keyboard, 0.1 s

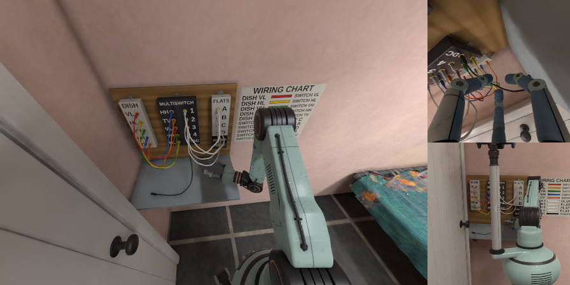R -38 616 448, -94 3 33, -28 45 -85, 26, tips 0 -21 146, 18 11 146, -18 11 146. Base. Head -25 43. Camera 1544, 0 69 73, 100 0 0

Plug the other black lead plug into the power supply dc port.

> a4 f3 s21 i2 q2 l3
